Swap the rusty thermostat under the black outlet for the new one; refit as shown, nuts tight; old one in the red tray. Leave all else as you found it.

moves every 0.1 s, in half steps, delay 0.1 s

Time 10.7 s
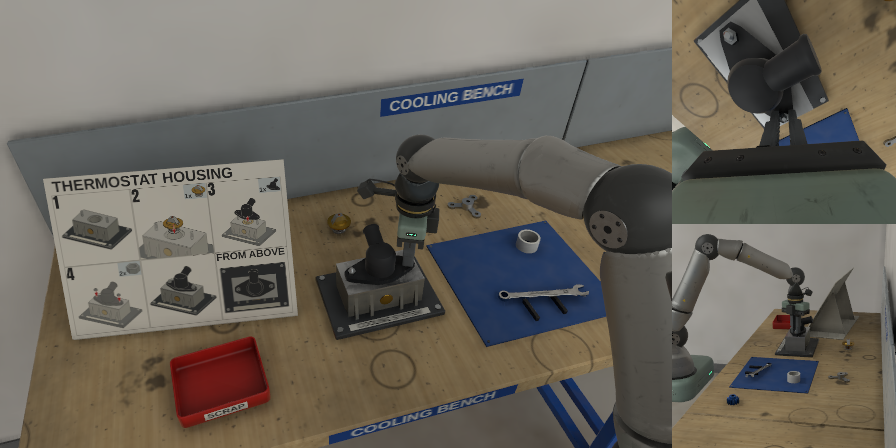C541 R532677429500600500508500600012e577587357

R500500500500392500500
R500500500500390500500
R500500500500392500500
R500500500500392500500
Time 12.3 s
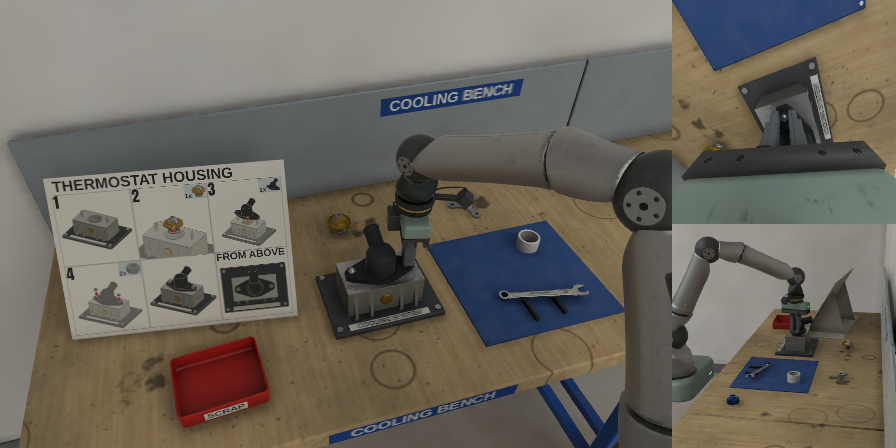C541 R532677429500600500522500403012e589588366

R502500501501392498500
R502500501500392500500
R502500501500392500500e522506518
R502500501500390500500
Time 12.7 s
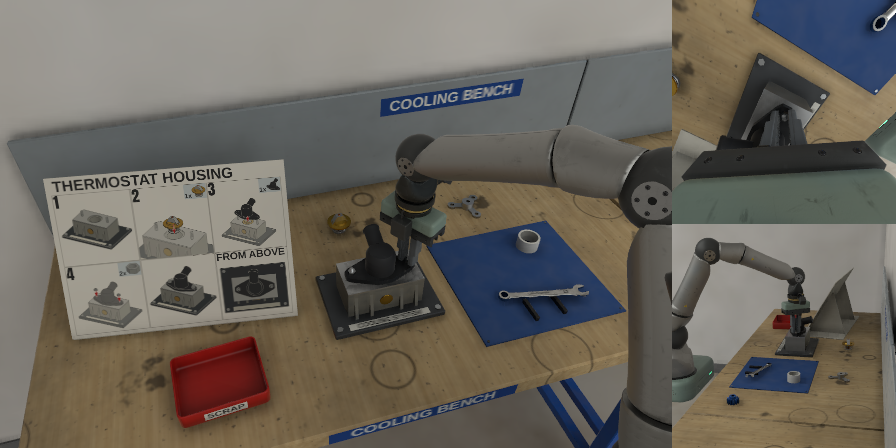C541 R532677429500600500587500451012e593589369

R502500501500392500500
R502500501500402500500
R500500500500418500500
R500500500500446500500
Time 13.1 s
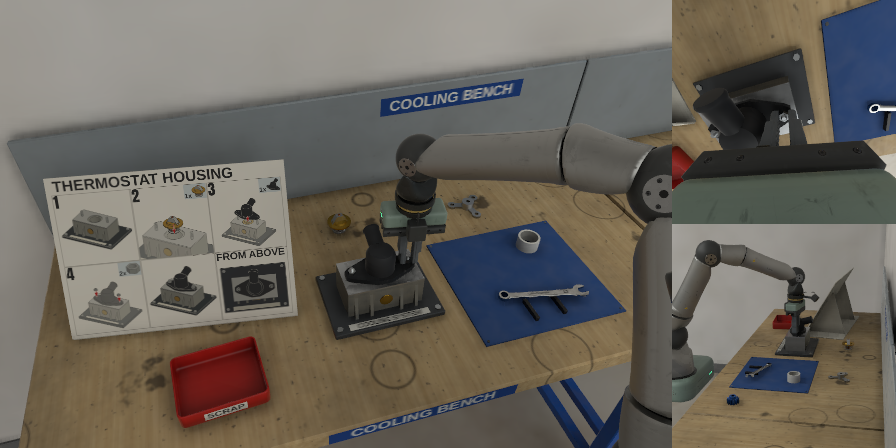C541 R532677429500600500599500516012e596590372

R500500500500476500500
hold
hold
R500500500500502500510
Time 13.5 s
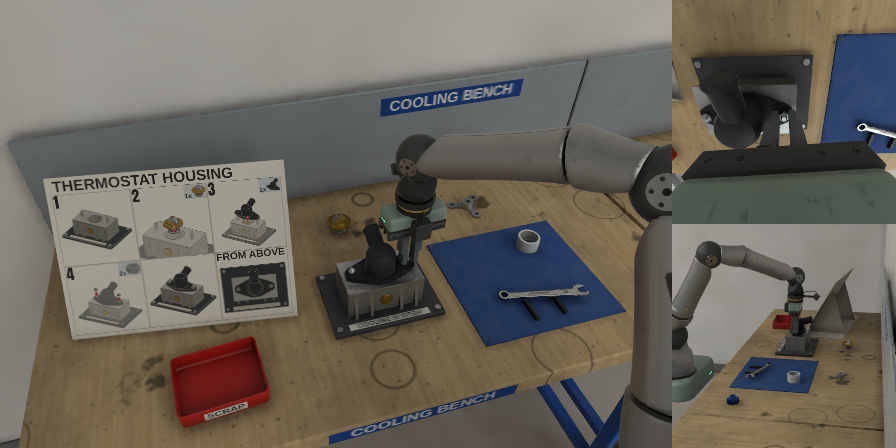C541 R532677429500600500594500533012e597591373

R500500500500500500507
hold
hold
R500500500500506500500
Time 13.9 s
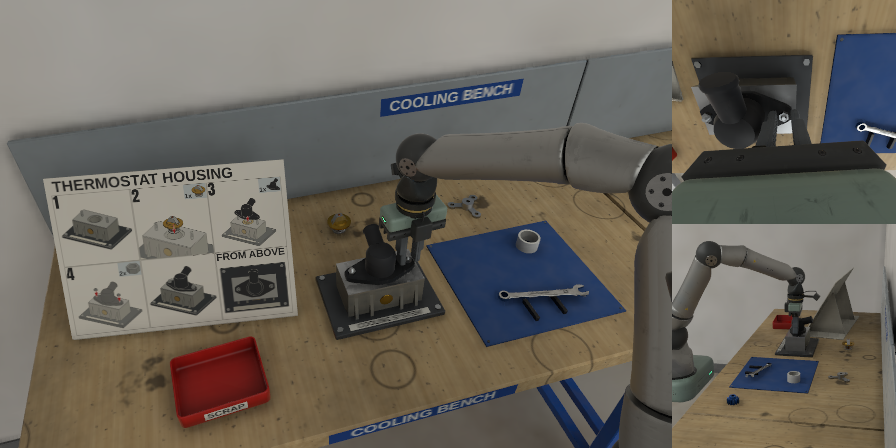C541 R532677429500600500594500533019e597591373

R500500500500530500500
R500500500500558500500
R500500500500584500500
R500500500500602500500
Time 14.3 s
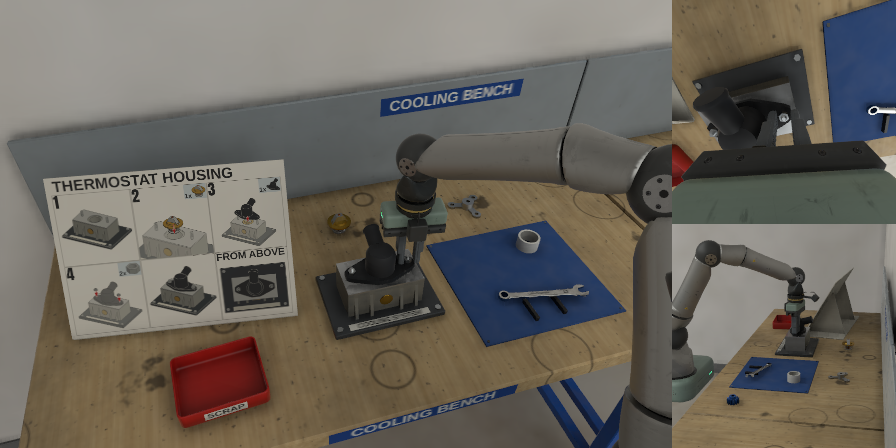C541 R532677429500600500600500492019e595590371

R500500500500610500500
R500500500500612500500
R500500500500612500500
R500500500500612500500
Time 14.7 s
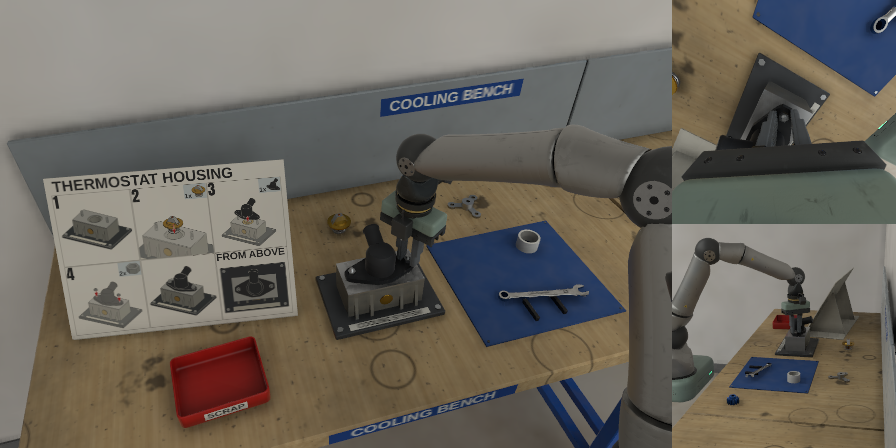C541 R532677429500600500560500420019e591589367

R500500500500612500500
R500500500500612500500
R500500500498612499500
R500500500498610499500
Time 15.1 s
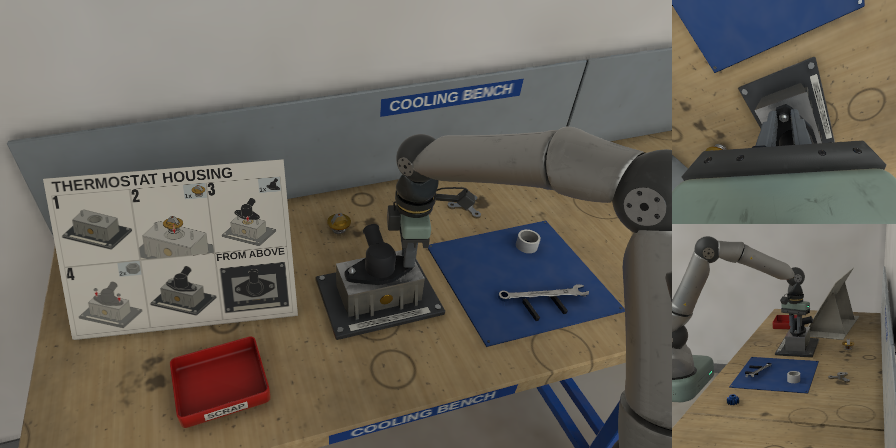C541 R532677429500600500489500401019e588588365

R500500500500610500500
R500500500500612500500
R500500500500612500500
R500500500500612500500
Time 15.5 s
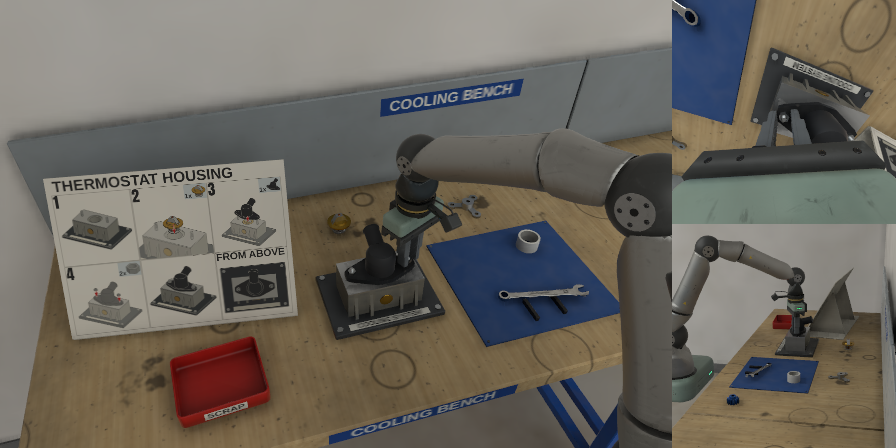C541 R532677429500600500412500452019e584587362

R500500500500612500500
R500500500500612500500
R500498500500612500500
R500498500500612500500
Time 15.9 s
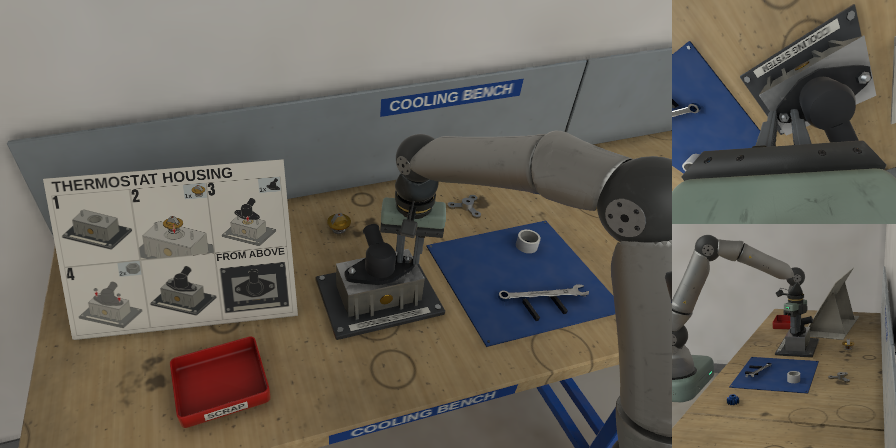C541 R532677429500600500403500525019e582587361

R500500500500612500500
R500502500500612500500
R500500500500612500500
R500500500500608500500
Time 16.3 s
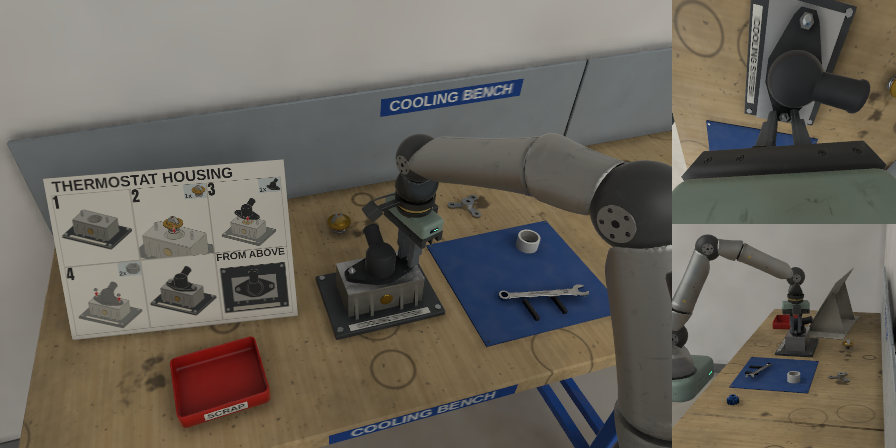C541 R532677429500600500456500590019e579587359

R500500500500592500500
R500500500500570500481
R500500500500540500500
hold
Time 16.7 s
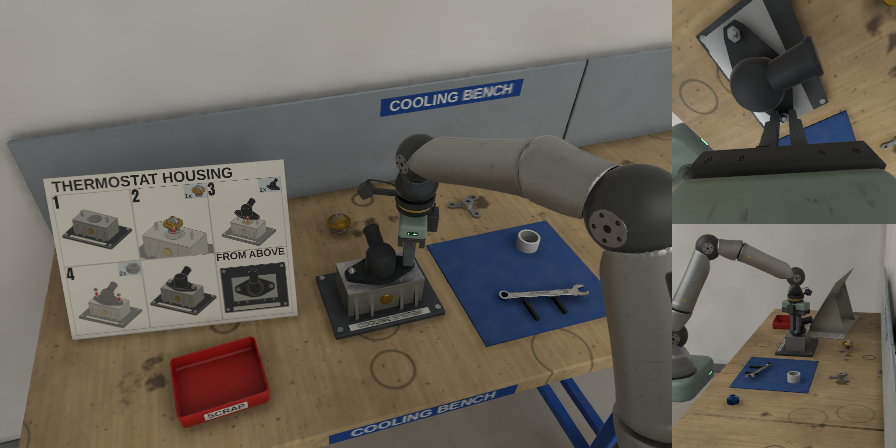C541 R532677429500600500517500599013e577587357

hold
R500500500500494500500
R500500500500470500500
R500500500502442501500
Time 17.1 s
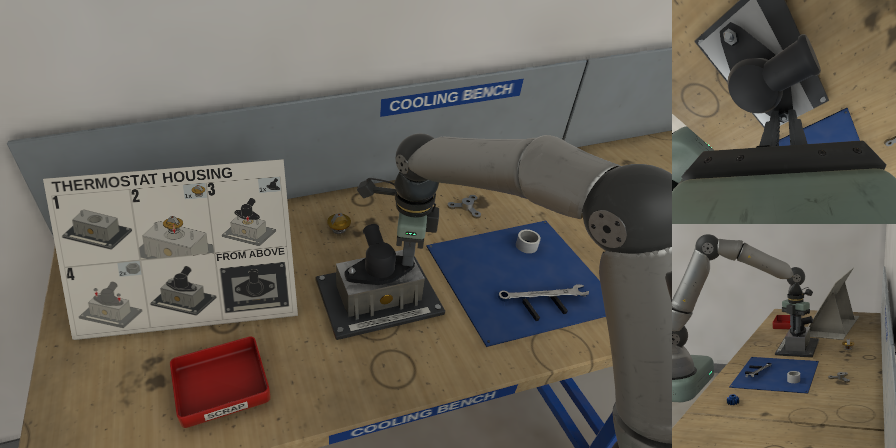C541 R532677429500600500510500600012e577587357

R500500500502416501500
R500500500500398500500
R500500500500390500500
R500500500500388500500
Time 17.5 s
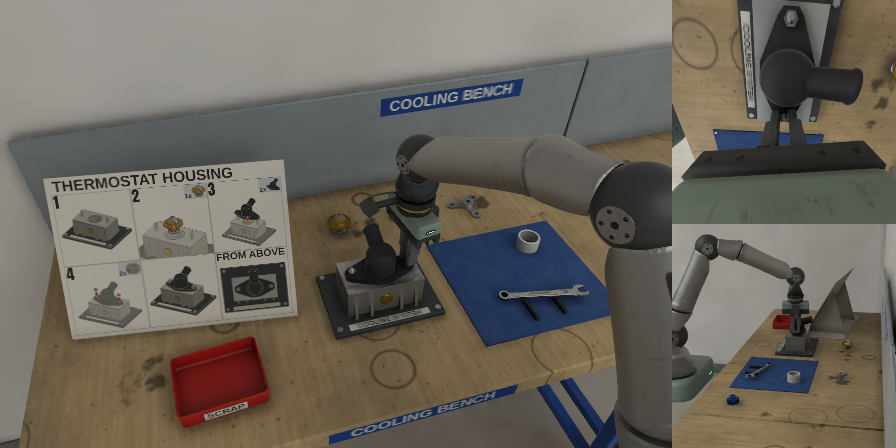C541 R532677429500600500449500586012e579587358

R500500500500388500500
R500500500500388500500e516502514
R500500500500390500500
R500500500500390500500
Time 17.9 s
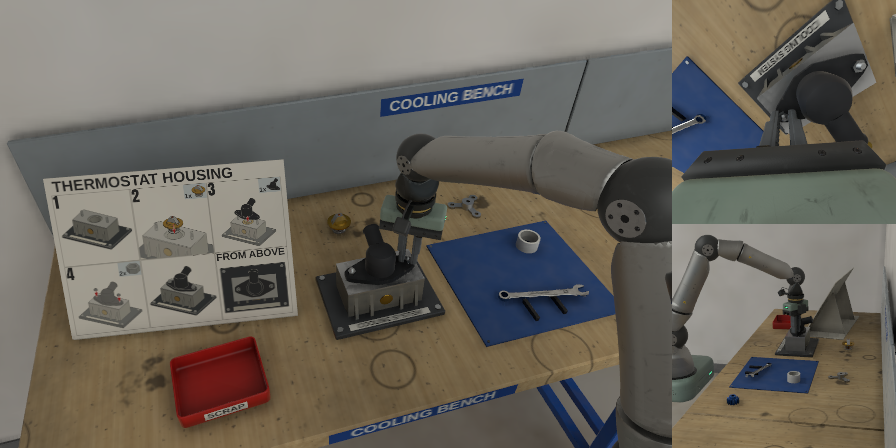C541 R532677429500600500400500508012e583587361

R500500500501388498500
R500500500501388498500
R500500500500388500500
R500500500500388500500
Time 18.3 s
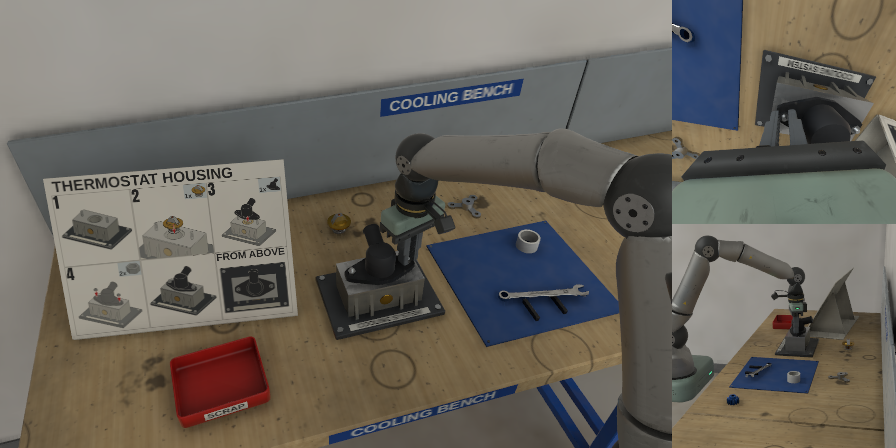C541 R532677429500600500429500430012e586588363

R500500500500388500500
R502500501500388500500
R502500501500388500500
R502500501500388500500
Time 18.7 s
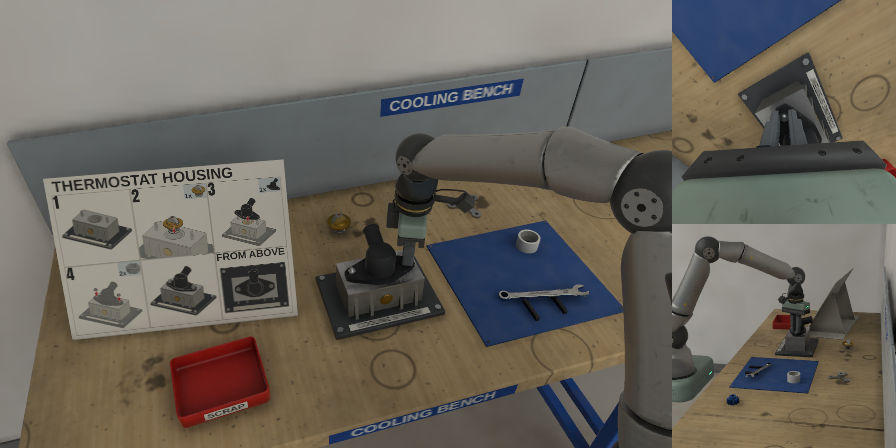C541 R532677429500600499507499400012e588588365

R502500501502388501500
R502500501502388501500
R502500501501388498500
R502500501501390498500e521506520
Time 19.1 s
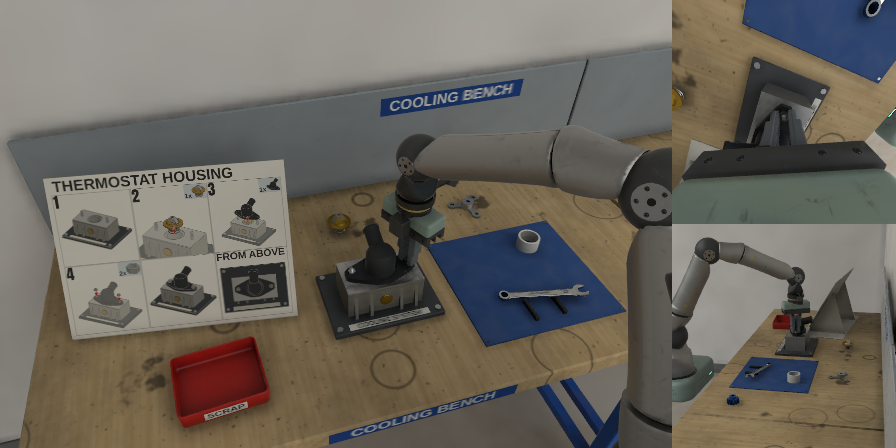C541 R532677429500600500580500440012e592589368

R502500501500390500500
R500500500500392500500
R500500500500406500500
R500500500500428500500
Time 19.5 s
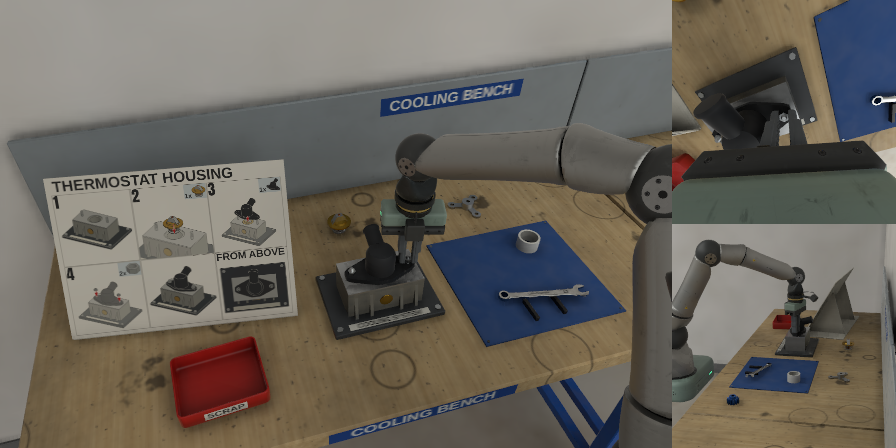C541 R532677429500600500599500516012e596590372

R500500500500462500500
R500500500500488500500
hold
hold
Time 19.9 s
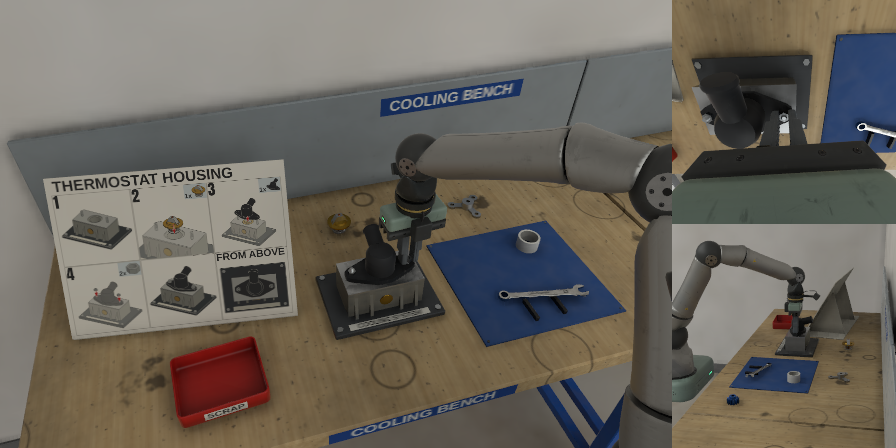C541 R532677429500600500595500533012e597591373

R500500500500500500510
R500500500500500500507
hold
hold
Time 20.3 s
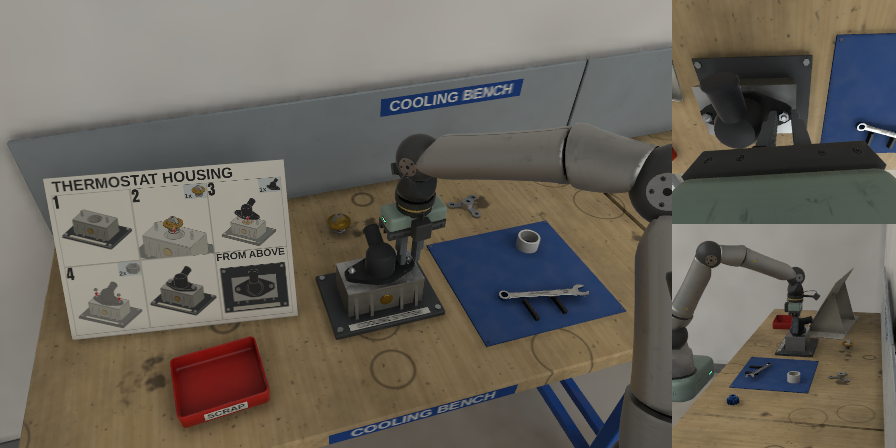C541 R532677429500600500595500533019e597591373

R500500500500516500500
R500500500500542500500
R500500500500572500500
R500500500500596500500
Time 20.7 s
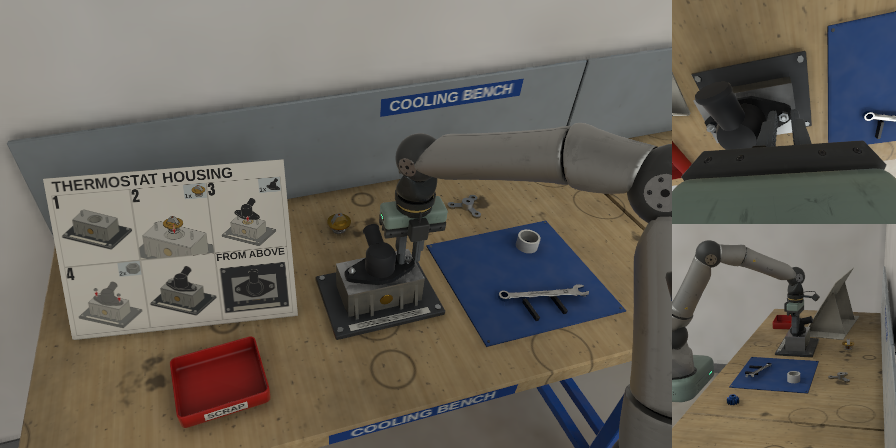C541 R532677429500600500600500502019e596590371

R500500500500608500500
R500500500500612500500
R500500500500610500500
R500500500500610500500
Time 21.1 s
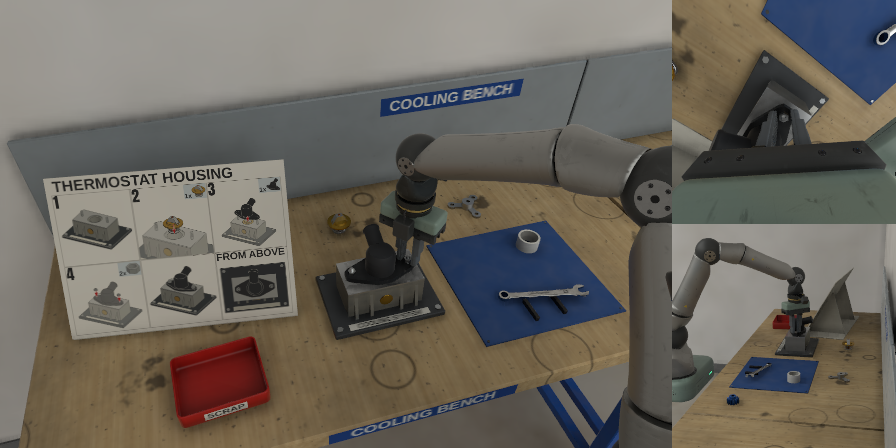C541 R532677429500600500576500434019e592589368

R500500500500612500500
R500500500500612500500
R500500500500612500500
R500500500500612500500
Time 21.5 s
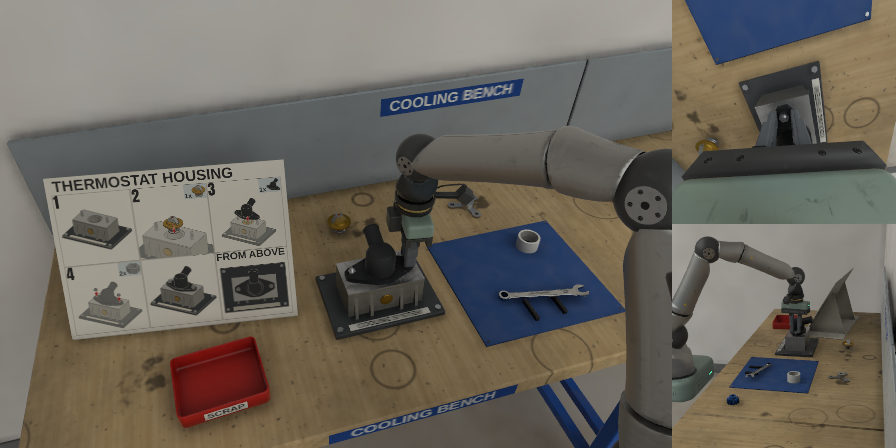C541 R532677429500600500500500400019e589588365

R500500500500612500500
R500500500500612500500
R500500500500612500500
R500498500499612502500
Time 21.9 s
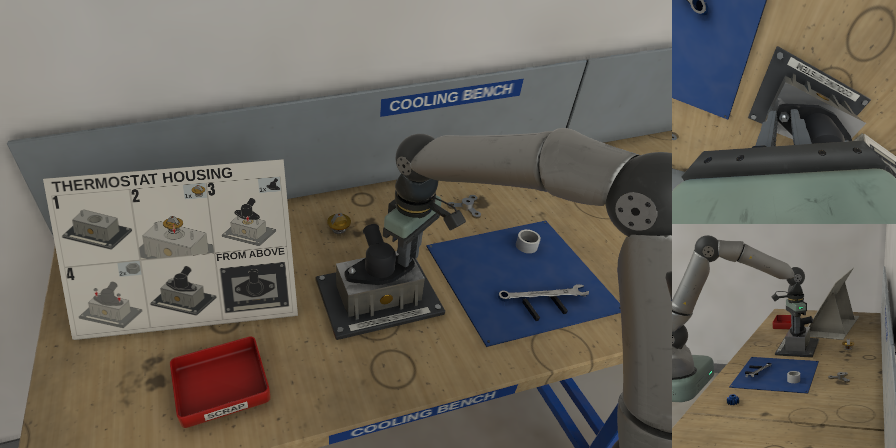C541 R532677429500600500418500443019e585587362

R500498500499612502500
R500500500500612500500
R500502500500612500500
R500500500500610500500
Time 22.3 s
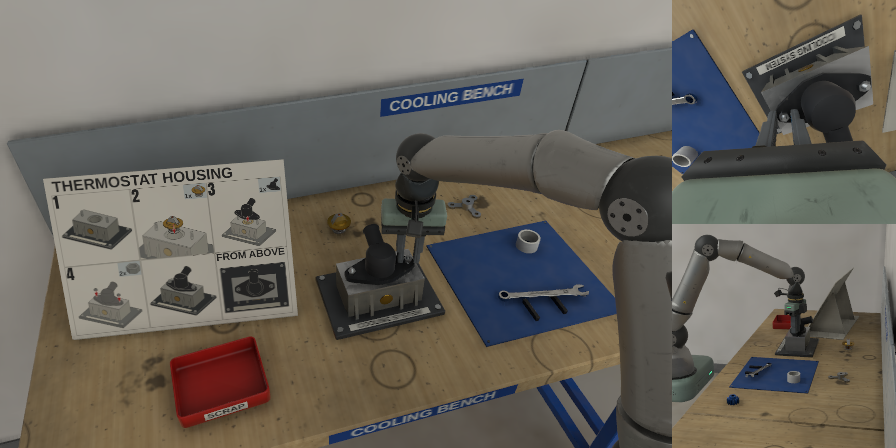C541 R532677429500600500403500525019e582587360

R500500500500610500500
R500500500500612500500
R500500500499612502500
R500500500499612502500
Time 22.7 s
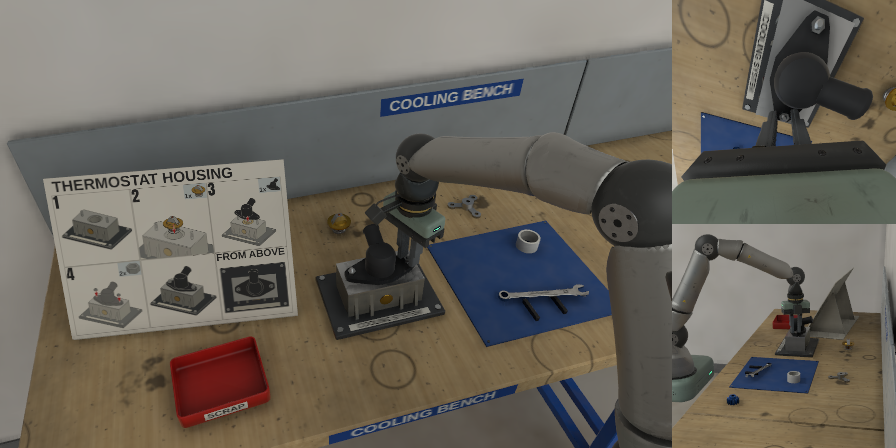C541 R532677429500600500456500590019e579587358

R500500500500602500500
R500500500500584500500
R500500500500556500481
R500500500500524500500
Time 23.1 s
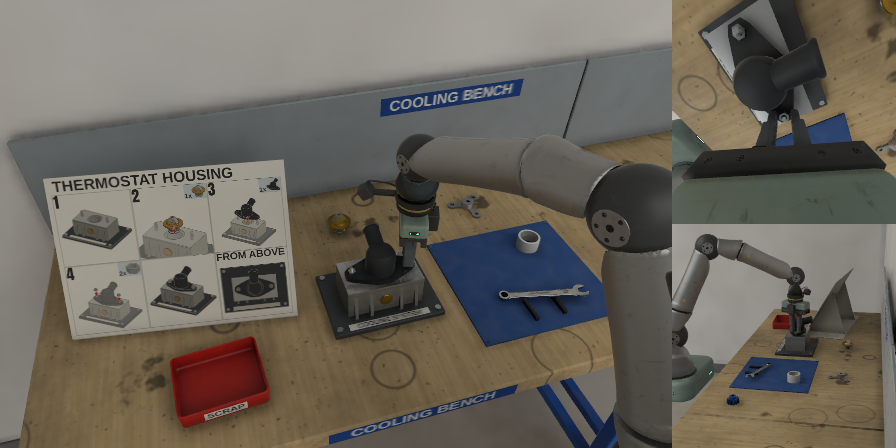C541 R532677429500600500514500599017e578587357

hold
hold
R500500500500484500500
R500500500500456500500
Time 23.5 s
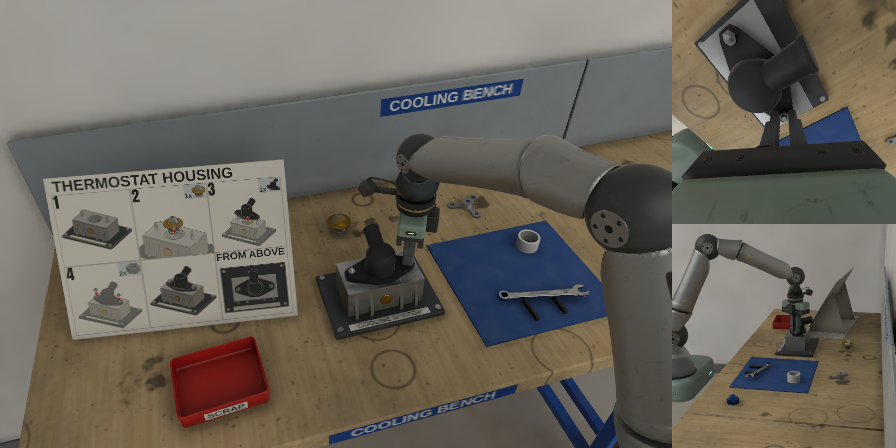C541 R532677429500600500515500599012e577587357

R500500500500428500500
R500500500500406500500
R500500500500392500500
R500500500500388500500
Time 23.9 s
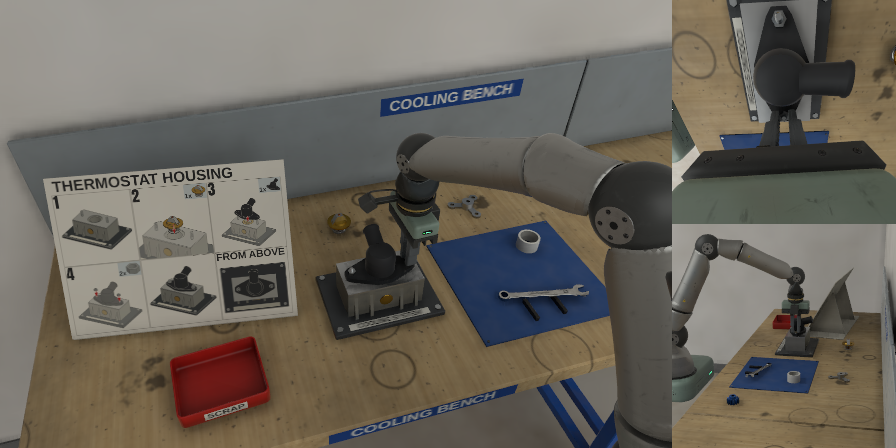C541 R532677429500600500459500591012e579587358

R500500500500388500500
R500500500500388500500
R500500500500388500500
R500500500500388500500
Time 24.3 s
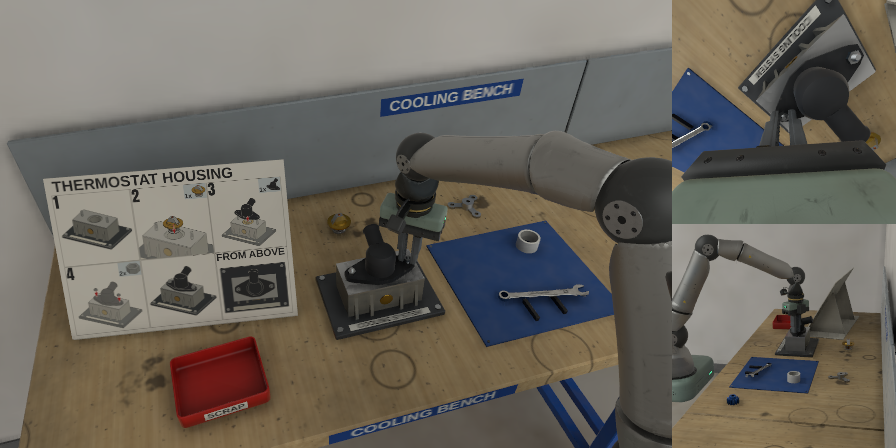C541 R532677429500600500404500529012e581587360

R500500500500388500500
R501500498500388500500e519502513
R501500498500390500500
R501500498500390500500
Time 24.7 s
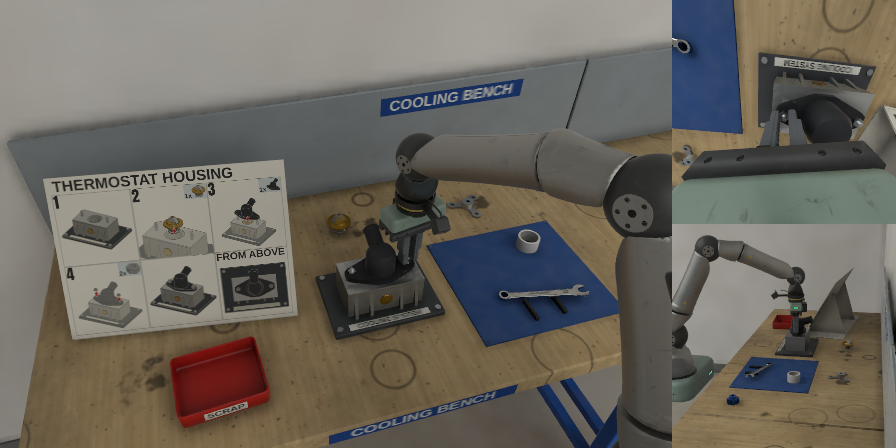C541 R532677429500600500422500438012e585588363

R503500499500388500500
R502500501500388500500
R502500501500388500500
R502500501500388500500
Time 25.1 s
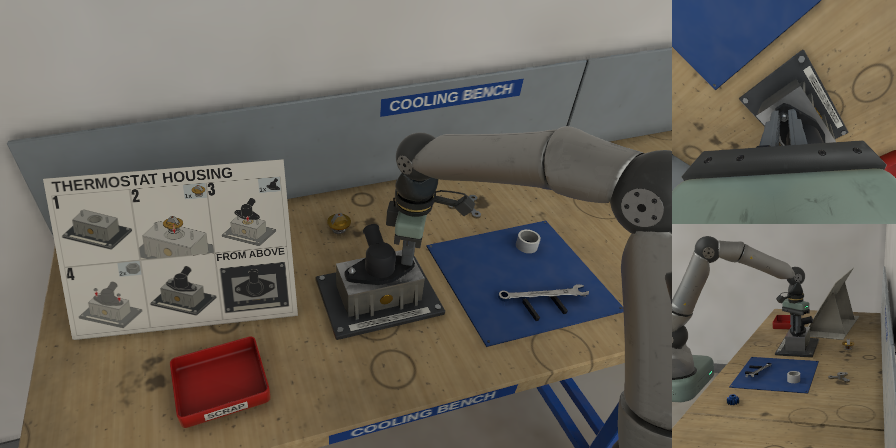C541 R532677429500600500496500400012e588588365

R502500501501388498500
R502500501503388499500
R502500501500388500500
R502500501500388500500
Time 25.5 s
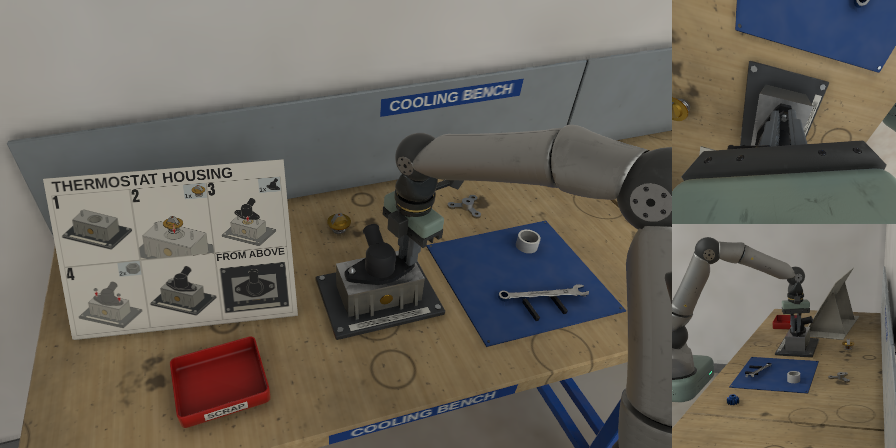C541 R532677429500600500573500432012e592589368

R502500501500388500500
R502500501500388500500
R502500501500400500500
R500500500500418500500
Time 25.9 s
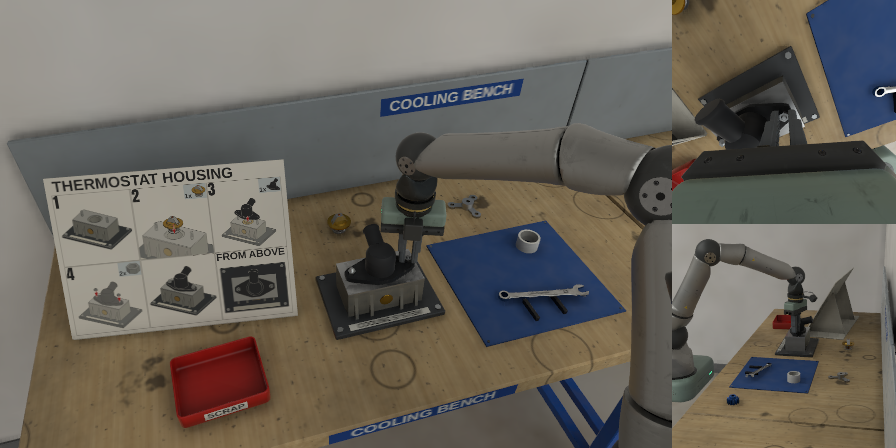C541 R532677429500600500600500508012e595590371

R500500500500444500500
R500500500500476500500
R500500500500494500500
hold
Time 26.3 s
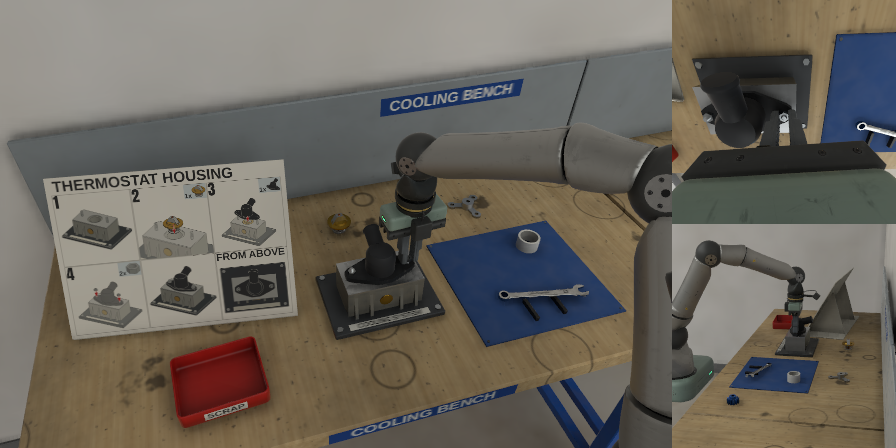C541 R532677429500600500594500533012e597591372

hold
R500500500500502500510
R500500500500500500507
hold
hold
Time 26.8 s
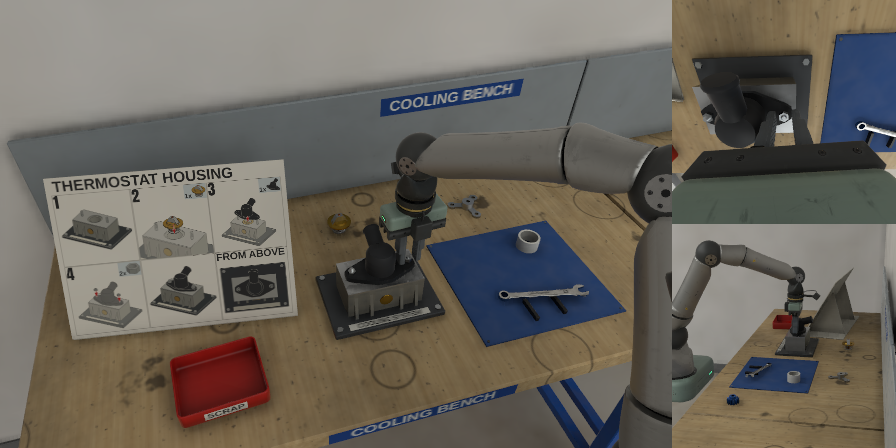C541 R532677429500600500594500533019e597591372

R500500500500516500500
R500500500500544500500
R500500500500572500500
R500500500500594500500
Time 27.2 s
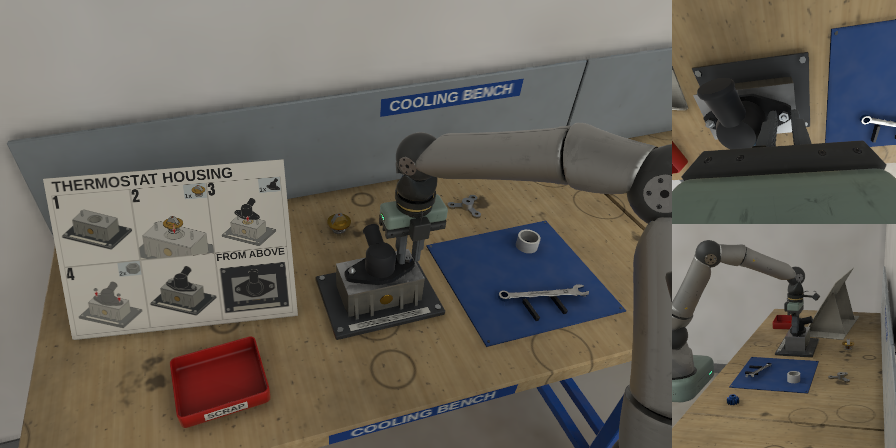C541 R532677429500600500599500510019e595590370

R500500500500608500500
R500500500500612500500
R500500500500612500500
R500500500500610500500
